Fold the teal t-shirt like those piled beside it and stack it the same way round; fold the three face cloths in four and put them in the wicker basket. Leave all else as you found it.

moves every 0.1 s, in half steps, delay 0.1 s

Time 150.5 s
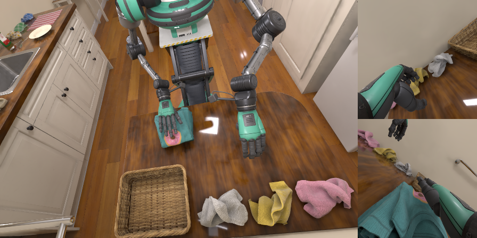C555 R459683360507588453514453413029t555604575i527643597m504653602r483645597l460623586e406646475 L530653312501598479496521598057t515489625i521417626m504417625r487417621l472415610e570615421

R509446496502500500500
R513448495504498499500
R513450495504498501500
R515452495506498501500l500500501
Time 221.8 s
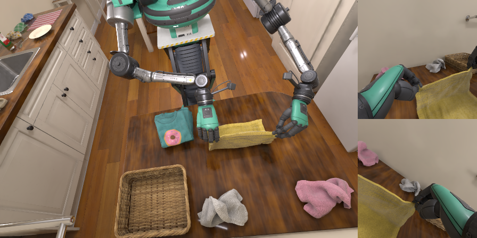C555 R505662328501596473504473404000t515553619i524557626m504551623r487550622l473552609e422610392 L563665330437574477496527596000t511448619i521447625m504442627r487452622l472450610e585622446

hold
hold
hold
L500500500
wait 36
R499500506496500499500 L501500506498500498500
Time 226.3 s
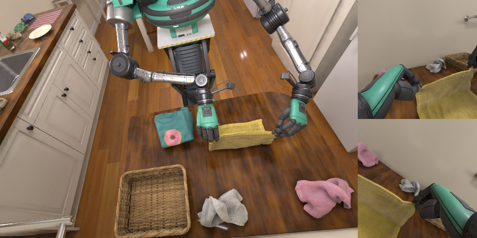C555 R505662330501595469504469405000t515553619i524557626m504551623r487550622l473552609e421611393 L564666332438574474496531595000t511448619i521447625m504442627r487452622l472450610e584623449

R499508527488502500500 L496506523488498492500
R499510529487500498500 L499506525486498492500
R498510531485500499500e494510509 L499508527486496492500
R498512533485500499500 L497510529486496492500
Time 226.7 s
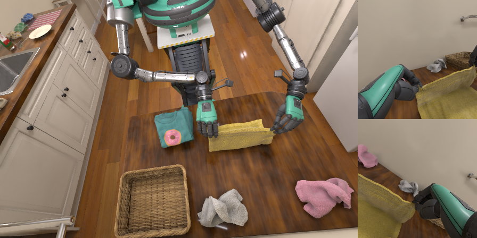C555 R505664335502592461503461408000t515553619i524557626m504551623r487550622l473552609e420614396 L563667336443575466497539592000t512448619i521447625m504442627r487452622l472450610e583625456

R498516533488500500500 L497510529488496492500
R497520535488500500500 L498514531488496492500
R499522535488500500500 L498518531488496490500
R497526535488500500500 L496522533488496490500
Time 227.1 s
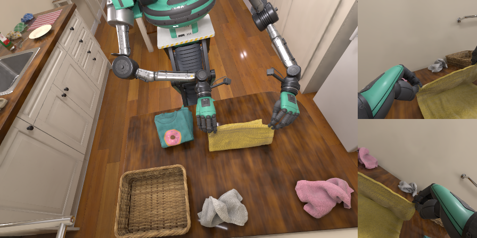C555 R504667342502588452503452412000t515553619i524557626m504551623r487550622l473552609e419617398 L563669342448574458497548588000t511448619i521447625m504442627r487452622l472450610e579628464

R497528535488500500500 L498522531488496492500
R496528533487500498500 L497524529488494492500
R497528529489500498500e507512513 L497522527491494494500
R497530527492500500500 L497524525493496493500
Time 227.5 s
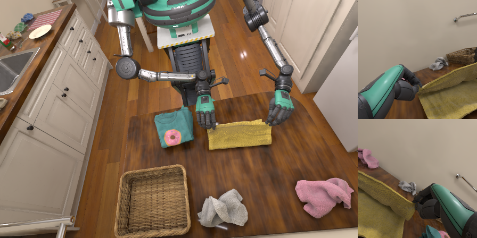C555 R504672349502583444503444417000t515553619i524557626m504551623r487550622l473552609e420621402 L563674348455573449497555583000t511448619i521447625m504442627r487452622l472450610e570632471

R499528527492500502500 L498524523493496493500
R499530525494500499500 L498524521493496493500
R498530521494500499500 L498524521493496493500
R498530519494500499500 L497524517493496495500
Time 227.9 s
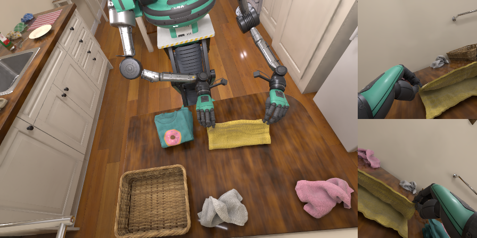C555 R504678354503580439503439421000t515553619i524557626m504551623r487550622l473552609e421623405 L563679353460573444497560580000t511448619i521447625m504441628r487452622l472450610e562635475

R499526516494500501500 L499524515495496497500
R498526513496500501500 L498520511497498496500
R498524511 L500520510
R498522509 L502518508498500498500
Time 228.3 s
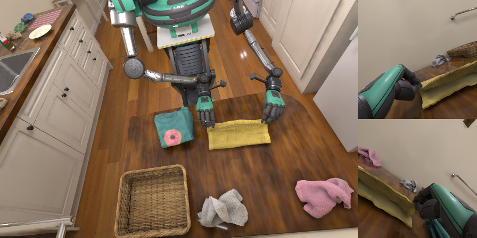C555 R503684358503577436503436423000t515553619i524557626m504551623r487550622l473552609e424626408 L562684356464571440497563577000t511448619i521447625m504441628r487452622l472450610e555636476

R498520509498500500500 L499516506e493502497
R497518507 L499514504e502500500
R499514504 L501512504500498498500e504500501
R498510502
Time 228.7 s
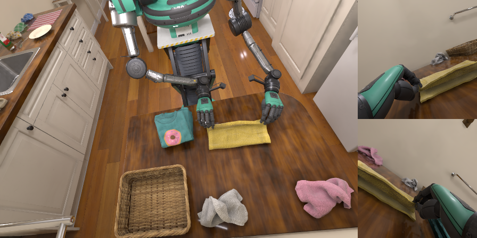C555 R503688359503576435503435424000t515553619i524557626m504551623r487550622l473552609e425628410 L562687357464571439497564577000t511448619i521447625m504441628r487452622l472450610e554637476

hold
R500500500
L500500500
hold
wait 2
